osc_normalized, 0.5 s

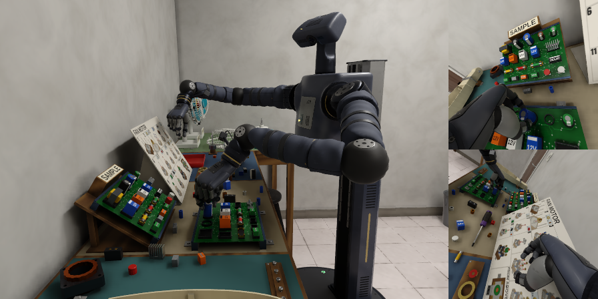R 580 -219 192, 0 0 -100, 50 87 0, 16, tips 15 25 124, 15 68 125, 6 44 74, -10 40 66, -21 39 60. L 522 256 65, 6 -14 -99, -94 -34 0, 10, tips 15 -30 124, 15 -65 125, 6 -45 63, -10 -43 56, -22 -41 51. Base. Camera 594 1064 401, -15 -97 -21, -99 16 -3

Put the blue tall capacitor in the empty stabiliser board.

[0.000, 0.000, 0.000, 0.000, 0.000, 0.000, 0.67, 0.000, 0.000, 0.000, 0.000, 0.000, 0.000, 0.000, 0.000, 0.000, 0.000, 0.000, 0.000, 0.000, 0.000, 0.000, 0.009, -0.040, -0.008, 0.233, 0.076, 0.002, 1.00, 0.010, 0.000, 0.000, 0.000, 0.000, 0.000, 0.000, 0.000, 0.000, 0.000, 0.000, 0.000, -0.004, -0.011, -0.004, 0.000, 0.000, 0.000]
